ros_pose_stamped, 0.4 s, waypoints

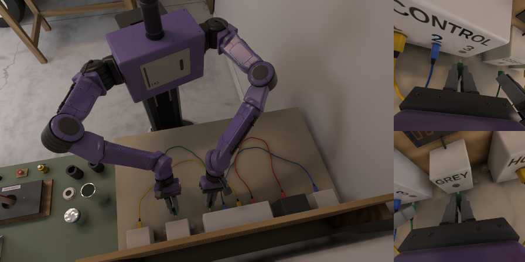R 572 -196 56, 70 -11 -71, -27 -95 -12, 13. L 611 -59 53, 46 -37 -81, -27 -92 28, 13. Base. Camera 750 -182 1043, -40 20 -89, 45 89 0
right_pose: {position: {x: 0.5720, y: -0.1964, z: 0.0556}, orientation: {x: -0.912, y: 0.152, z: -0.380, w: 0.004}}
right_gripper: {position: 0.0130}
left_pose: {position: {x: 0.6113, y: -0.0591, z: 0.0534}, orientation: {x: 0.946, y: -0.094, z: 0.258, w: 0.172}}
left_gripper: {position: 0.0130}
base: {forward: 0.0000, left: 0.0000, turn_left: 0.000}

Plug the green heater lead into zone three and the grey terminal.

right_pose: {position: {x: 0.5783, y: -0.1965, z: 0.0559}, orientation: {x: -0.912, y: 0.152, z: -0.380, w: 0.004}}
right_gripper: {position: 0.0000}
left_pose: {position: {x: 0.6183, y: -0.0610, z: 0.0549}, orientation: {x: 0.946, y: -0.094, z: 0.258, w: 0.172}}
left_gripper: {position: 0.0000}
